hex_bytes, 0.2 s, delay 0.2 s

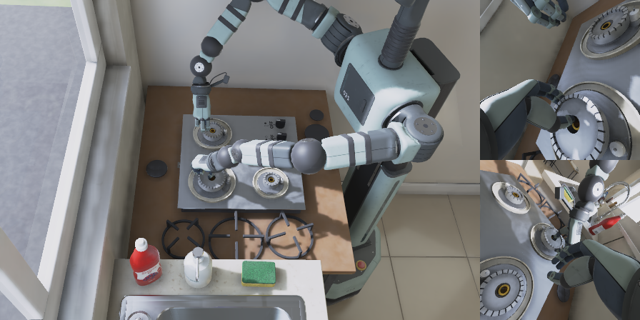R -38 1267 1036, 1 100 -1, 4 -1 -100, 13, tips 12 27 104, 20 52 105, 5 52 105, -8 34 55. L -34 1349 897, 2 100 0, 88 -2 -48, 27, tips 12 -19 104, 20 -59 105, 5 -59 105, -9 -36 47. Base. Camera 1429, 5 81 58, 100 -6 0

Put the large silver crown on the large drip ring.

800800800800800800D6C800800800800800800800800800800800800800800800800800800A3D8008008007FF7E68008007E5800800800800800800800
